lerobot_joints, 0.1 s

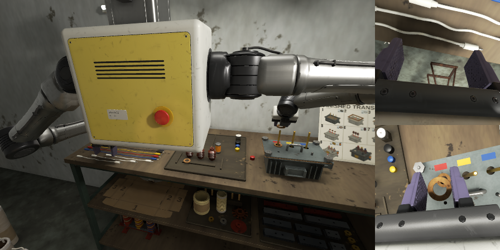R joints 80 89 -108 129 27 -48 -107, 430 -440 235, 68 -8 -73, -10 -99 1, 37. L joints -18 53 -3 115 49 -86 21, 311 440 60, 0 0 -100, 0 -100 0, 94. Torso joints 463. Base. Camera -451 -207 573, 90 22 -38, 22 -97 -4
{"right_j1.pos": 80.3, "right_j2.pos": 89.3, "right_j3.pos": -107.5, "right_j4.pos": 128.8, "right_j5.pos": 27.3, "right_j6.pos": -47.7, "right_j7.pos": -106.8, "right_grip.pos": 39, "left_j1.pos": -17.9, "left_j2.pos": 53.5, "left_j3.pos": -2.5, "left_j4.pos": 114.5, "left_j5.pos": 48.9, "left_j6.pos": -85.7, "left_j7.pos": 21.0, "left_grip.pos": 100, "t1.pos": 463.2, "forward.pos": 0.0, "left.pos": 0.0, "turn_left.pos": 0.0}

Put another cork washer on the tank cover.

{"right_j1.pos": 80.2, "right_j2.pos": 92.6, "right_j3.pos": -105.4, "right_j4.pos": 122.8, "right_j5.pos": 34.4, "right_j6.pos": -40.9, "right_j7.pos": -116.1, "right_grip.pos": 36, "left_j1.pos": -17.9, "left_j2.pos": 53.5, "left_j3.pos": -2.5, "left_j4.pos": 114.5, "left_j5.pos": 48.8, "left_j6.pos": -85.7, "left_j7.pos": 21.0, "left_grip.pos": 100, "t1.pos": 463.2, "forward.pos": 0.0, "left.pos": 0.0, "turn_left.pos": 0.0}
